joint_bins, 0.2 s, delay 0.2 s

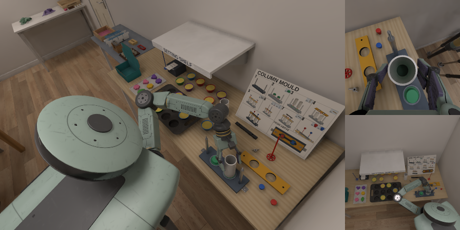R joints -44 107 73 128 44 71 48, 463 -236 941, -33 -38 -86, -75 66 0, 70. Torso joints 593. Base. Camera 51 -365 1764, 49 48 -73, 54 -82 -18

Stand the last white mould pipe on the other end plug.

125 129 120 122 122 137 131 149 128 128 128 128
